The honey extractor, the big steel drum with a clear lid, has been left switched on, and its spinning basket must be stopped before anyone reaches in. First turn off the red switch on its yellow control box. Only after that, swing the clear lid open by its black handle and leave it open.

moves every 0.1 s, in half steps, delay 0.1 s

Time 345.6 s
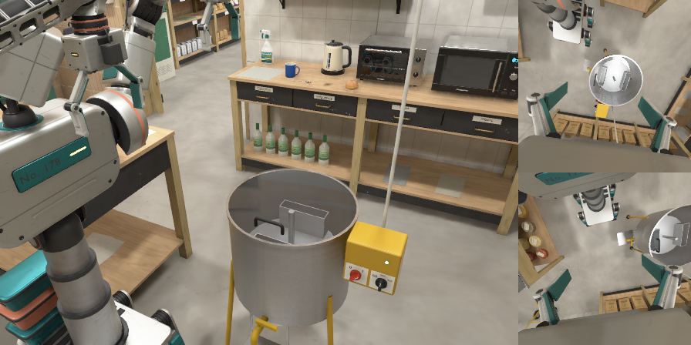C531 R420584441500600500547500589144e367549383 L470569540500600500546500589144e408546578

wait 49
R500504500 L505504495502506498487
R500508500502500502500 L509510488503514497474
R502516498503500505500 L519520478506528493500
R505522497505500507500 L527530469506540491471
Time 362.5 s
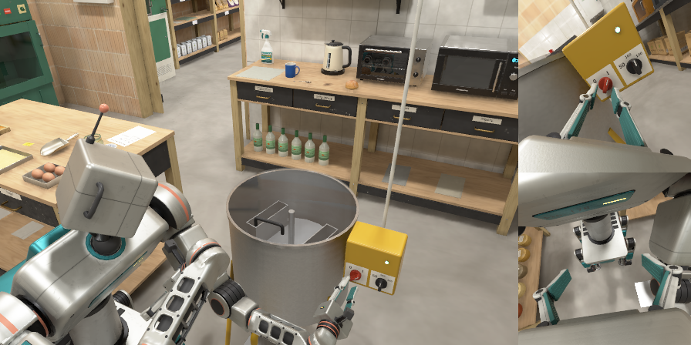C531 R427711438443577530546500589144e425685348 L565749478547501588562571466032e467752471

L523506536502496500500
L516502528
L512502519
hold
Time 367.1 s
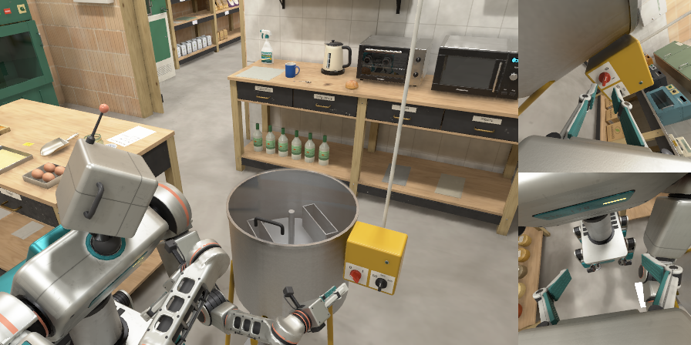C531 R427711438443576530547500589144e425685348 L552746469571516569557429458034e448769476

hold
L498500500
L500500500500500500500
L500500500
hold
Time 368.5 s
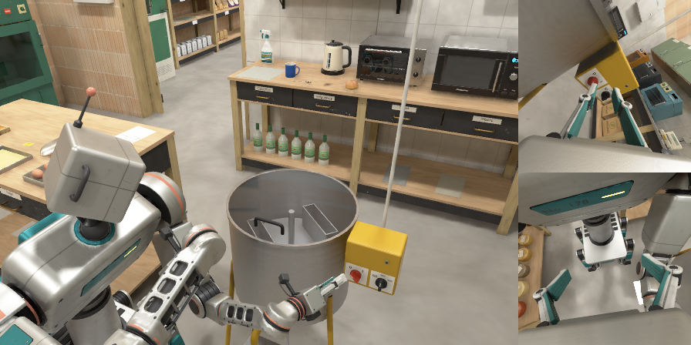C531 R427699438444578529546500589144e417667351 L551730469572516567555427458034e445753475

R500446500e465424519 L500446500e487422503
R500444500e465424521 L500444500e487422503
R500448500e467426521 L498448500e489422506
R500448500e469428522 L498448500e489422504
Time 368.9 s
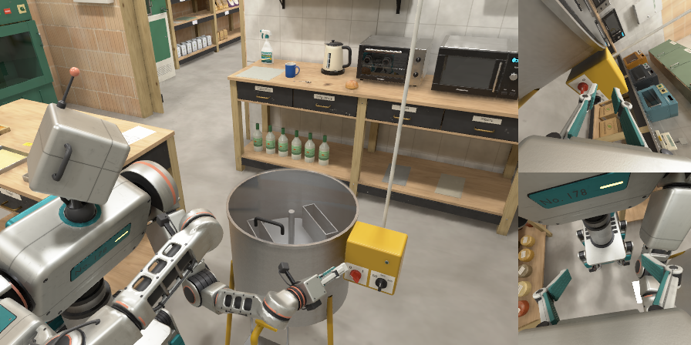C531 R427689438445578529546500589144e411654354 L551720469572516567555427458034e444740475

R500450500e471430522 L500452500e489424506
R500452500e472432523 L500452500e489424504
R500452500e472434523 L500454500e491424504
R500452500e474436523 L500456500e490424506
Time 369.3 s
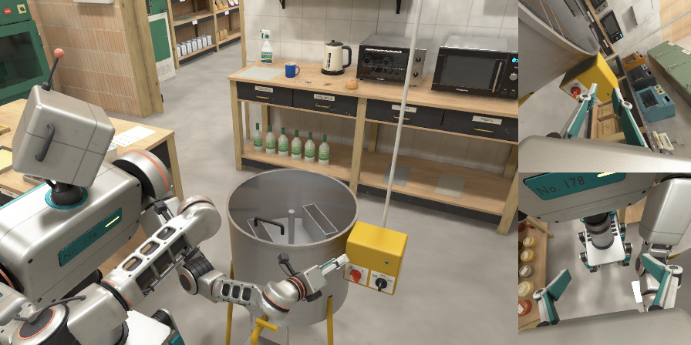C531 R427681438445578529546500589144e406643358 L551712469572516567555427458034e442727476

R500450500e476434523 L500454500e490422506
R502446498500500502500e476432523 L500450500e493420505
R500448498e479434522 L500452500e493422505
R502452498e481438520 L500454500e493424505
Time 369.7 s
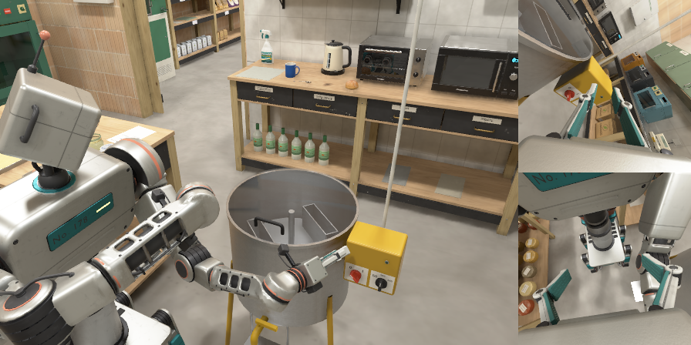C531 R427672438445578529546500589144e402632362 L551704469572516567555427458034e441714477

R502450498e482438518 L500456500500500502500e495426505
R502448500e484438517 L500454500e495426503
R500450500e486442515 L500456500e495428503
R502452500502500500500e489444514 L500456500502502502500e495430503
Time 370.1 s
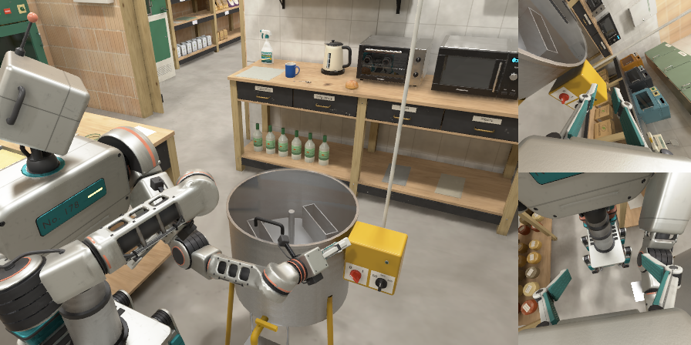C531 R427663438444578529546500589144e400621365 L551696469572516567555428458034e440701478

R502452498502500502500e489442512 L500456498e497430503
R502448498e491440512 L500452498502500502500e497428503
R500448500e494442511 L500452500500500502500e500430502
R500448498e494444507 L500452500500500502500e500434502
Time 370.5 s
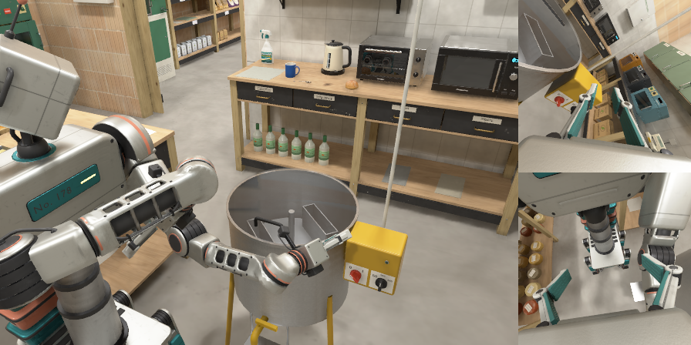C531 R427655438443577530546500589144e398612367 L551688469572516567556429458034e439689478

R502448498e497444505 L500452500e498438502
R502448498e497446503 L500452500e498438500
R502452500e500448502 L500456500e498440500
R500460500e500454500 L500462500500500502500e500444500
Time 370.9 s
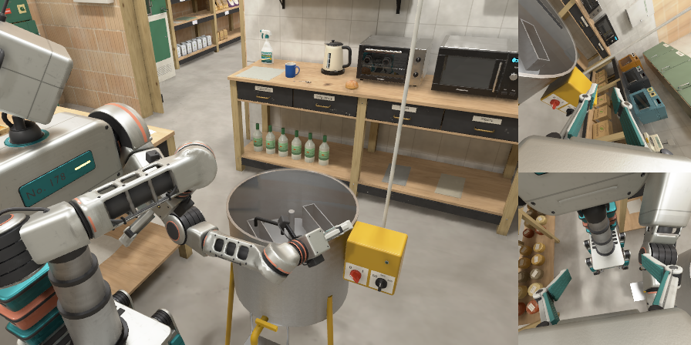C531 R427646438443577530546500589144e398603368 L551680469572517567556429458034e439679478

R500470500e500466498 L500472500e500458500
R500480500e500478498 L500482500e500474500
hold
hold
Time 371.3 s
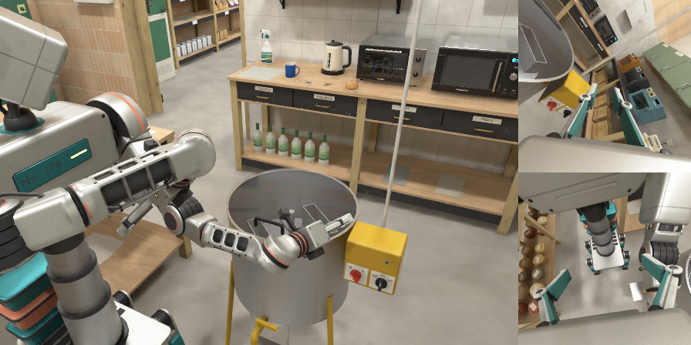C531 R427642438443577530546500589144e398598367 L551676469572518567557429458034e439673478

hold
L504502501496504501500
L506508501491510504500e494526517
L510518502484522507500e487552538
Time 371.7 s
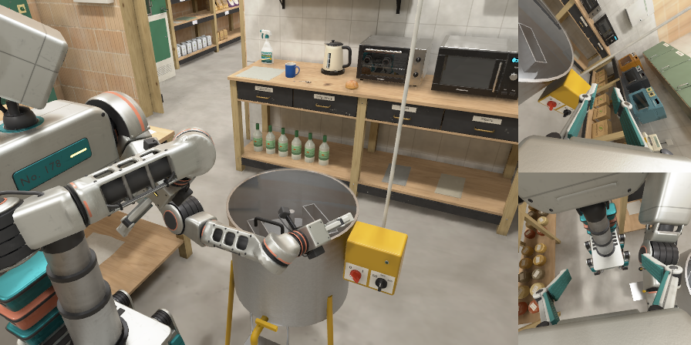C531 R427641438443577530546500589144e398598367 L551676469573520565556429458034e439675479

L513526505478534507500e480572555
L514530509476548509500e467592577
L512532513476562509500e462600596
L502526521482572508500e458606624
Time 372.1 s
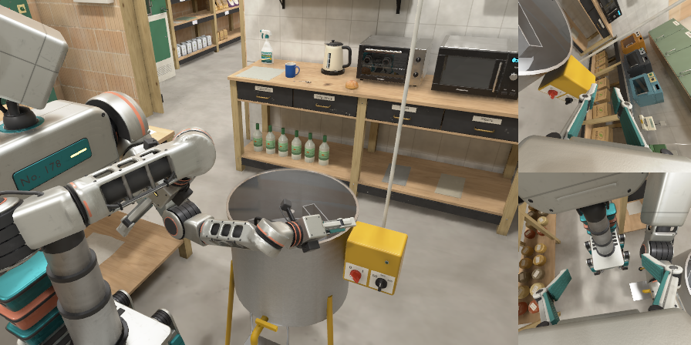C531 R427641438443577530546500589144e398598367 L553681470585532543550426455034e434688490

L488518526493580505500e463600650
R500500500500500502500 L470508532506584501500e470586674
L455504537516586500500
L438502542528584502500
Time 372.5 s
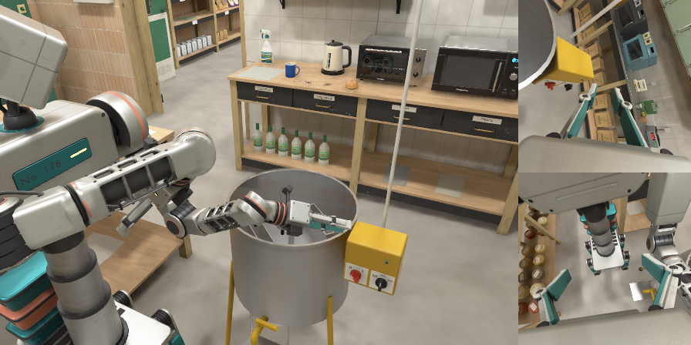C531 R427641438443577530547500589144e398598368 L550684475594535501527427437034e429703517

R500500500500500500500 L423504544536580504500
L409508550545578508500
L398514553550574513500
L390518564555568518500
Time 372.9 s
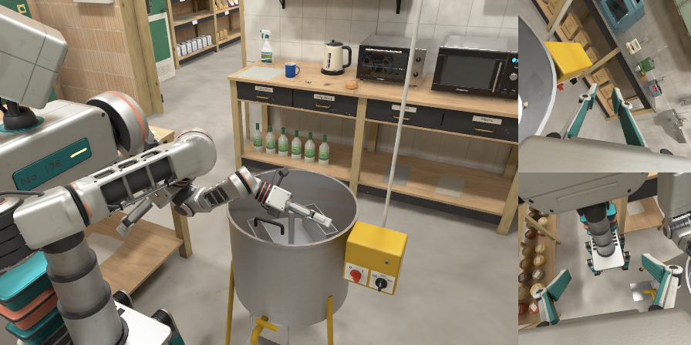C531 R427641438443577530547500588144e398598367 L536685483585542469496445417034e428704551

L386520571558564525500e526424672
L381518582562556534500e536406653
L378514590563550539500e548386637
L377508594564544543500e558364626
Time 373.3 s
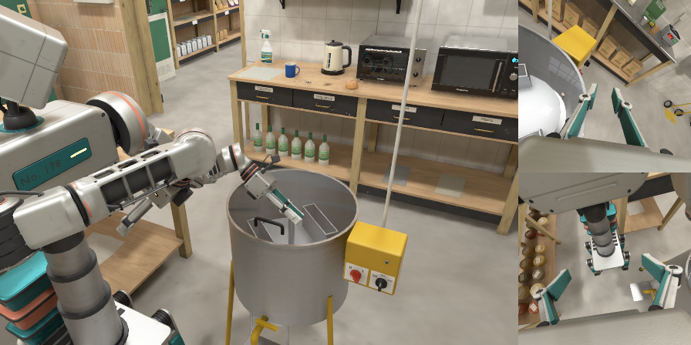C531 R427641438443577530547500588144e398598367 L516688495565565461473472408034e432691578

L379502594562538544500e564346610
L391492587556528543500e563344588
L407488576549522539500e553358567
L431488561538514531500e542386542
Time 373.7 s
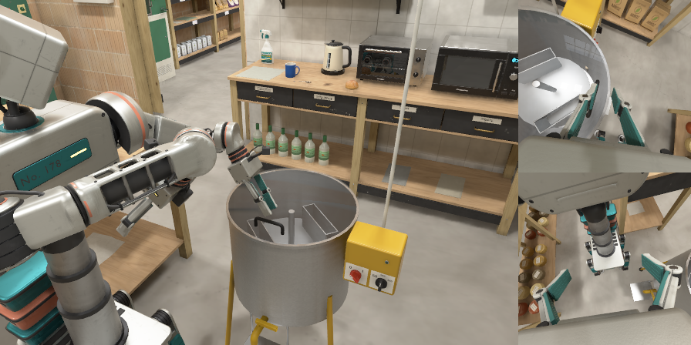C531 R427641438443577530547500589144e398598367 L496688508541588475458494409034e441667594

L454488543526510522500
L476492527515504514500
L491494514
hold
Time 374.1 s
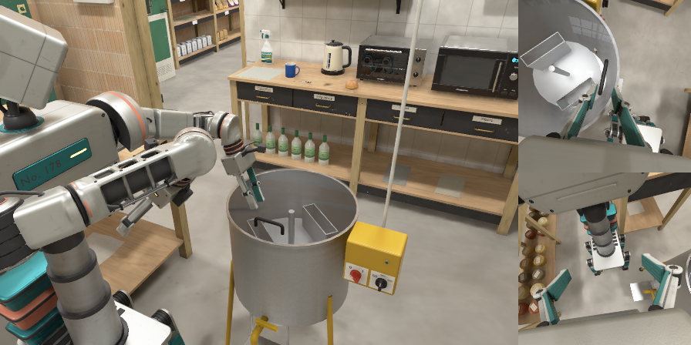C531 R427641438443577530547500589144e398598368 L490686514531594484454500411034e444657598

hold
hold
hold
hold
L502508500
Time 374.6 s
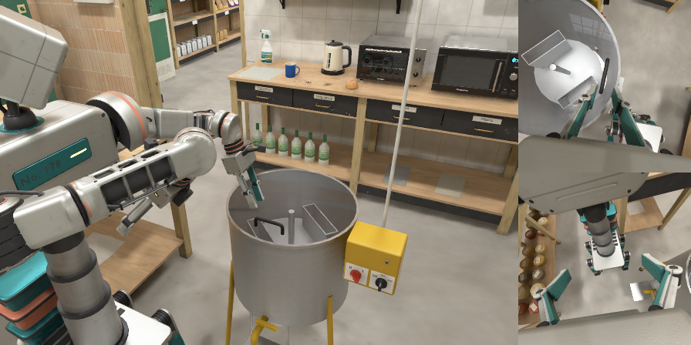C531 R427641438443577530547500589144e398598368 L490686514531594485455500411034e444657598

L502520500
L502538502
L502552502500502500500e476540499
L502564502e468552495
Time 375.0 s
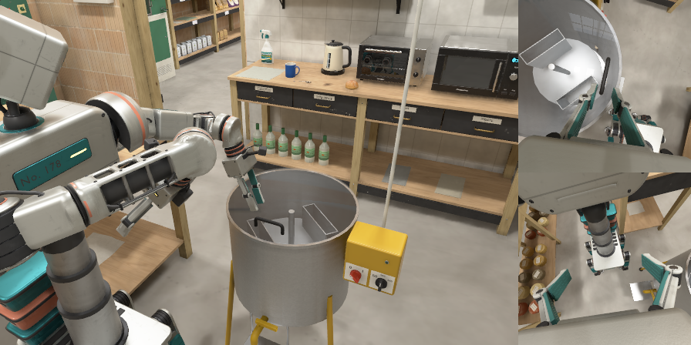C531 R427641438443577530547500589144e398598368 L490691514531594485455500411034e442660598

L502570502e467554493
L502566502e468548495
L500554502e473540494
L500538502
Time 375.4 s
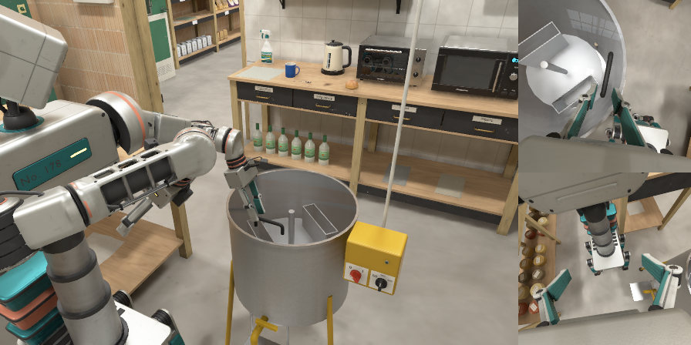C531 R427641438443577530547500589144e398598367 L490702514530594484454500411034e437669597

L500524502
hold
hold
hold
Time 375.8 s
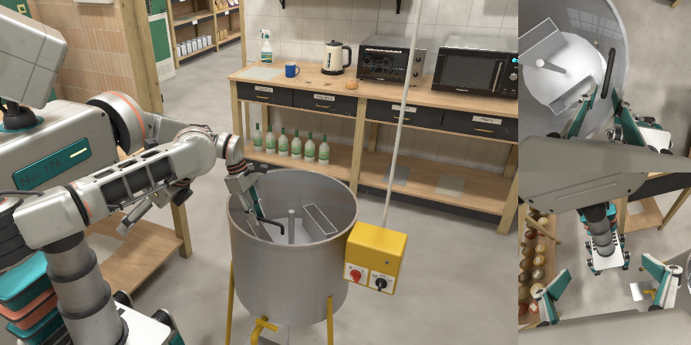C531 R427641438443577530547500589144e398598367 L490705515531594484454500411034e435671597

L500500500500500500466
hold
hold
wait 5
L500500498
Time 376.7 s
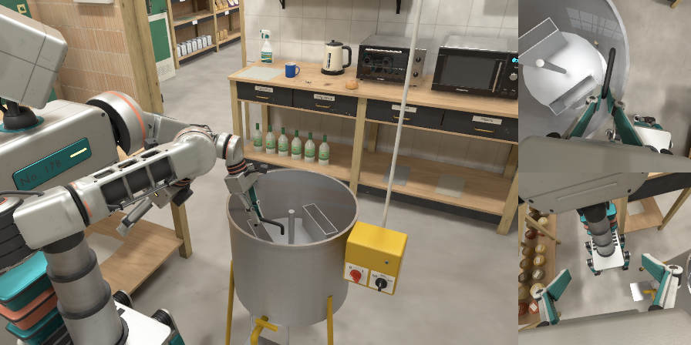C531 R427641438443577530547500589144e398598367 L490705515530594484454500411011e435671597

hold
L500498498
L500488500496500499500
L502472502490500498500
L505444507481500494500e478486526
L506418511471498492500e464488535
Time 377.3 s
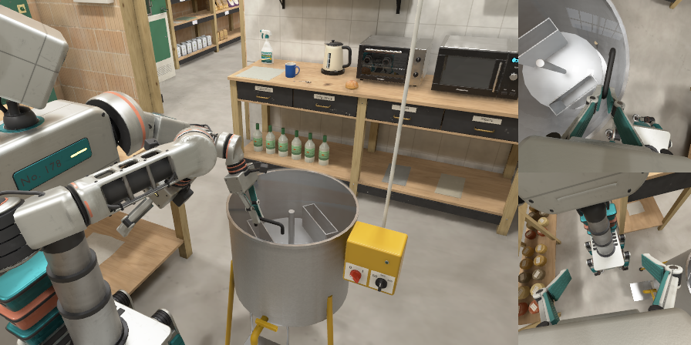C531 R428641438443577530547500589144e398598367 L491703515530594482454498411012e434669599

L510392521464496488500e450500534
L514376528457494489500e445512527
L519366535456492488500e448524515
L523364542454490486500
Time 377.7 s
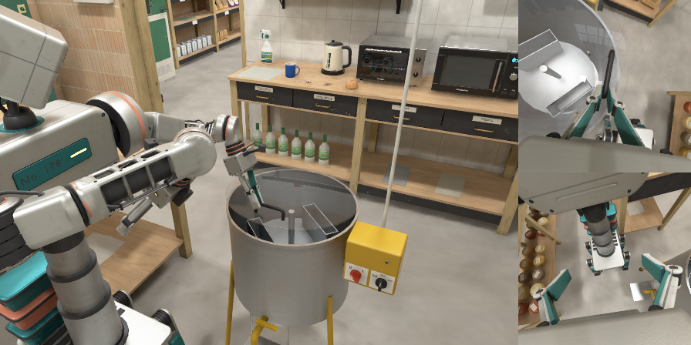C531 R427641438443577530547500588144e398598367 L492686518534587463454481413012e426669604

L528366547452486485500
R500500500 L531368554452486485500
L536372559452484487500
L539374566451482489500e489532483
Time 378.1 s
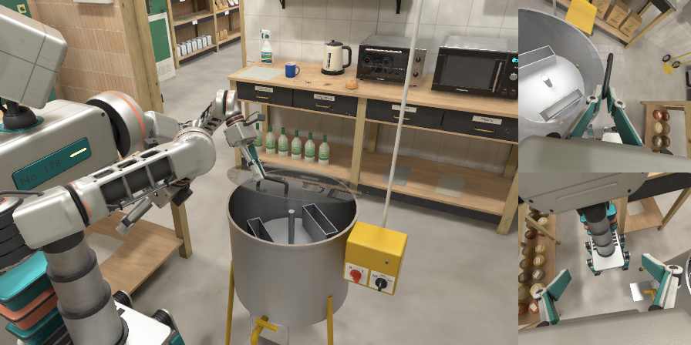C531 R427641438443577530547500588144e398598367 L495664526541572444457461418012e421673604

L544380571453480490500
L547384576454476494500
L549388583456474496500
L550394587459470501500
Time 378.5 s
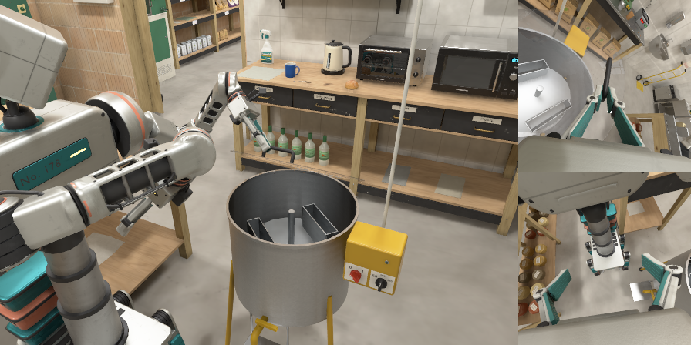C531 R427641438443577530547500589144e398598367 L501644538549554432463443427012e421674603

L554400592460466505500
L555406594463462510500
L556412598464460515500
L559418603467458517500
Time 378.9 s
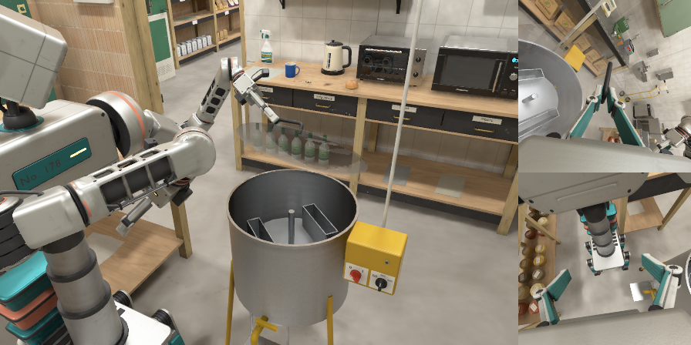C531 R427641438443577530547500588144e398598367 L509628553559542431476427436013e424669605

L561424606471458520500
L562430610472458523500
L565438615474458525500
L566444617476462525500
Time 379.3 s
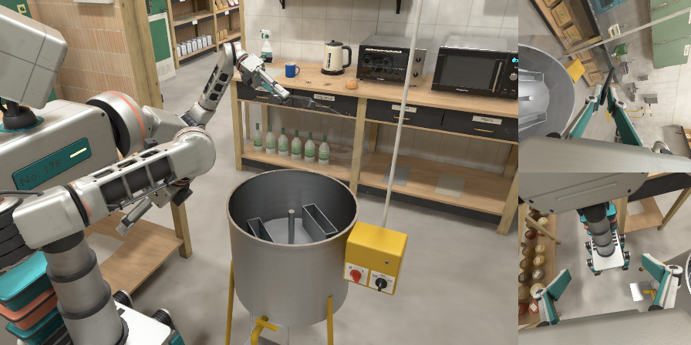C531 R427641438443577530547500588144e398598367 L518615571569538438497417445015e426658610

L568452619476464527500
L569460622478466526500
L569468624476466523500
L571476624477468522500
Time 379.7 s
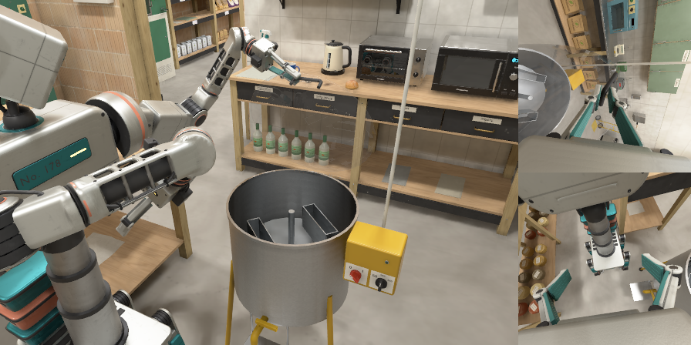C531 R427641438443577530547500588144e398598367 L528607591573540445517411457017e429644613

L571484624475470519500
L569490624476472517500
L566498617476474517500
L564504608478476516500
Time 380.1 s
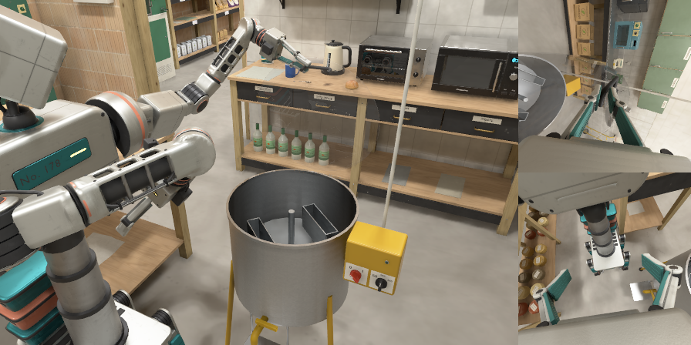C531 R427641438443577530547500588144e398598367 L539604611576540449530409473017e432629614

L555508592480478514500
L548510578485480511500
L537510557490484510500
L528506541492488508500
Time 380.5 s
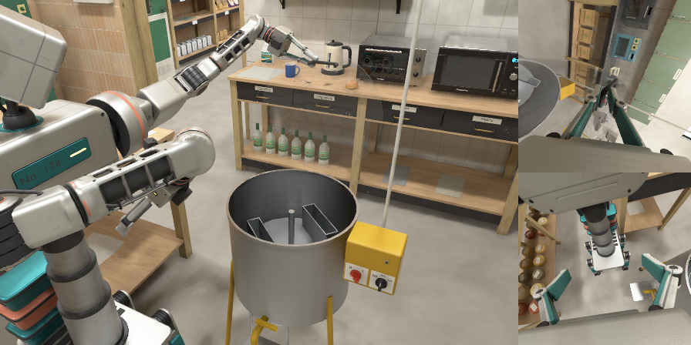C531 R427641438443577530547500589144e398598367 L547605626578539451537408485017e434612611

L520504523
hold
hold
hold
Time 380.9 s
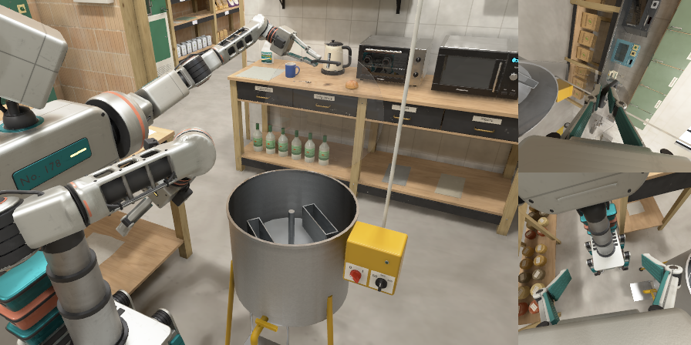C531 R427641438443577530547500589144e398598367 L549606631579540453539409489017e437607609

L506498499500496502500
hold
hold
L505498497
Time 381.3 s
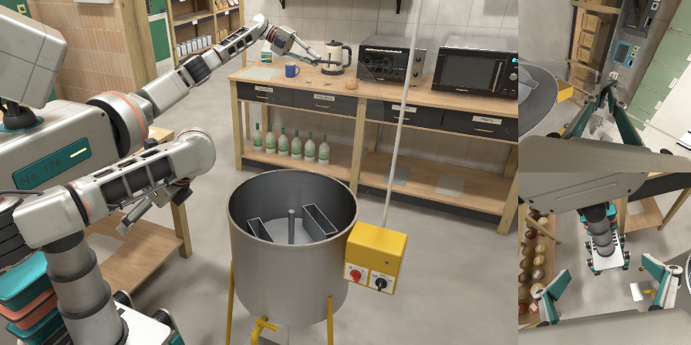C531 R427641438443577530547500589144e398598367 L549606631579540454539409488017e437607609

hold
hold
hold
L505498497498498502527
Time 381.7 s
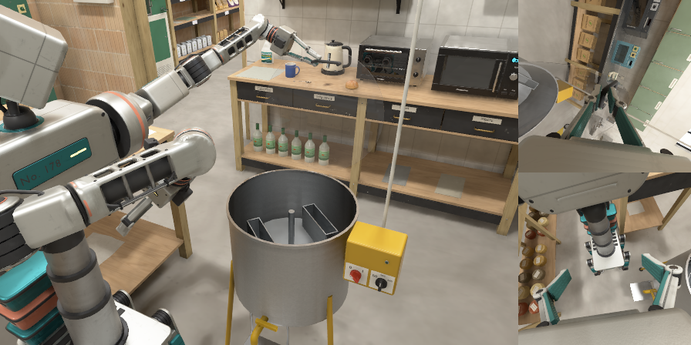C531 R427641438443577530547500589144e398598367 L549606631579540454539409489017e437607609

hold
hold
hold
hold
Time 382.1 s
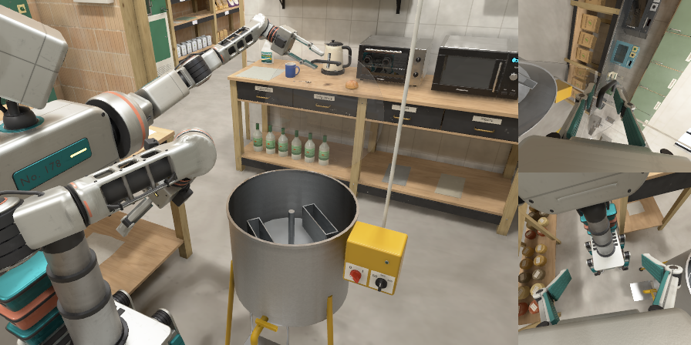C531 R427641438443577530547500589144e398598367 L550605630579540454540409490044e437607609

hold
L498500502
L493498505
L481492510
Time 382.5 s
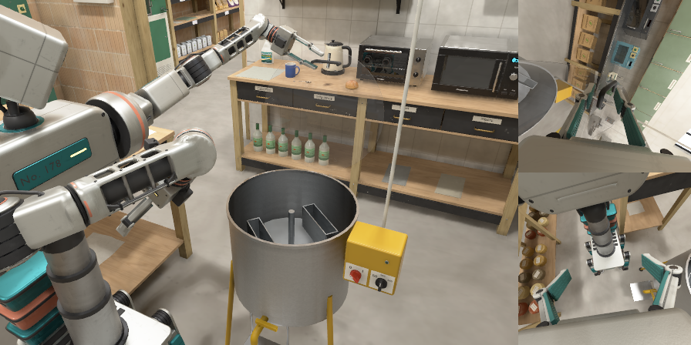C531 R427641438443577530547500589144e398598367 L549605631579540454540409490044e437607609

L467484521
L448474530
L432464540
L416458545
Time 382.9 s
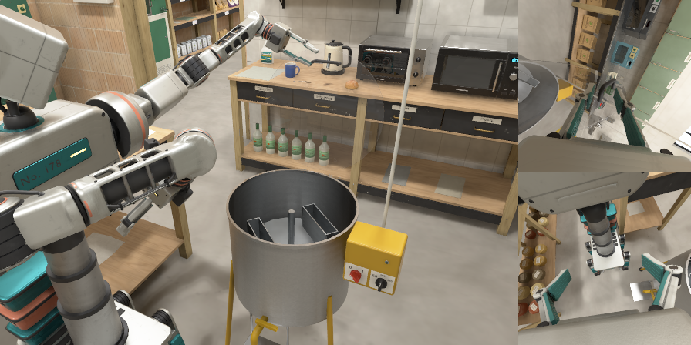C531 R427641438443577530547500589144e398598367 L542601635579540454540409490044e434608611

L407454549
L401454540
L401456523
L404460497
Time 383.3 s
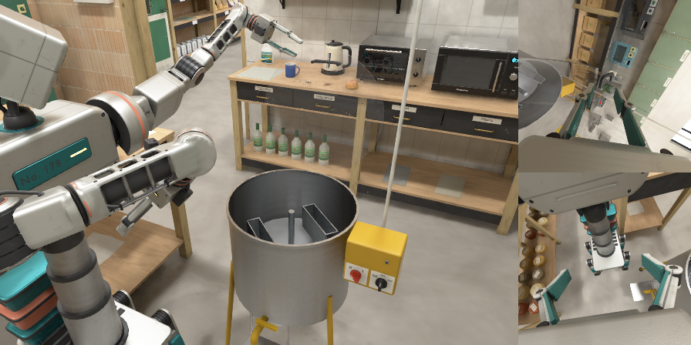C531 R427641438443577530547500588144e398598367 L526594642580539454539409490044e429610614

L408464472
L414468454
L424474446
L439482450
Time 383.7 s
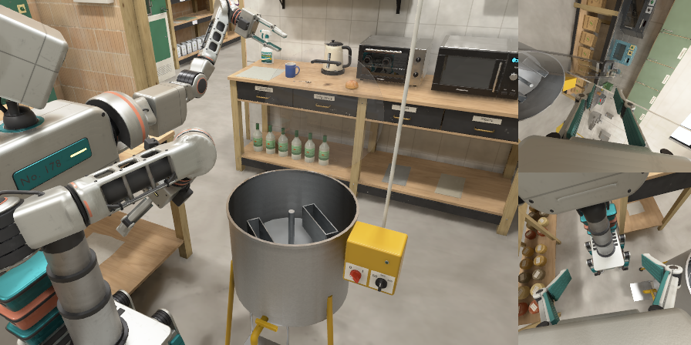C531 R427641438443577530546500589144e398598368 L512588636580539455539409490044e432623614

L456488460
L472492471
hold
hold
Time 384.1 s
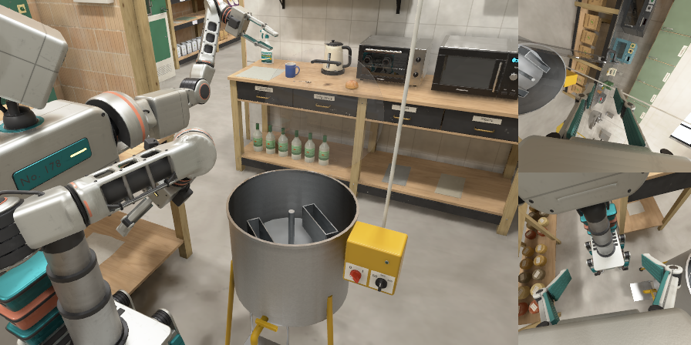C531 R427641438443577530546500589144e398598368 L506586630580540455540409490044e433627613

hold
hold
hold
hold
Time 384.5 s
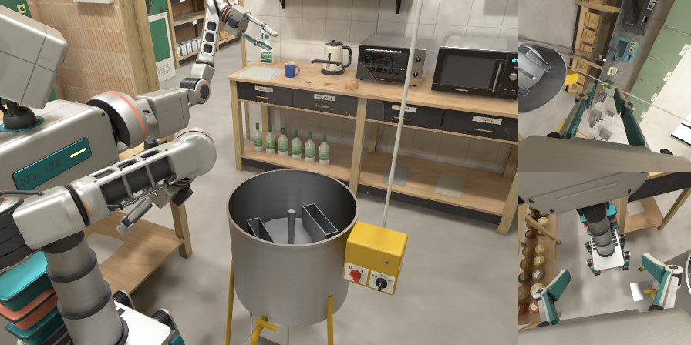C531 R427641438443577530547500589144e398598367 L506586630579540454540409490044e433627613

hold
hold
hold
hold
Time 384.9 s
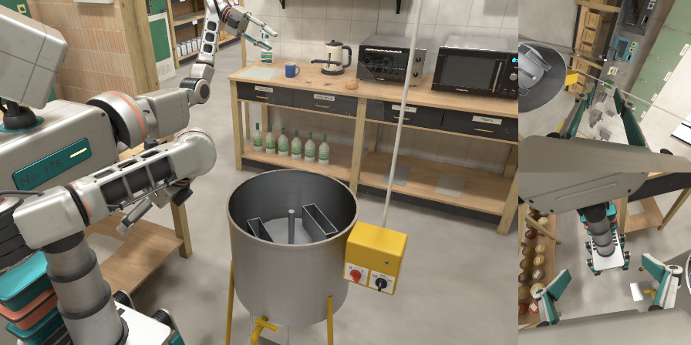C531 R427641438443577530547500589144e398598367 L506586630579540454540409490044e433627613

hold
hold
hold
hold
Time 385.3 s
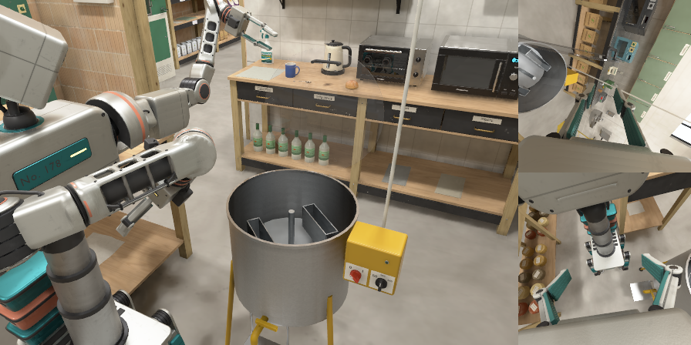C531 R427641438443577530547500589144e398598367 L506586630579540454540409490044e433627613

done
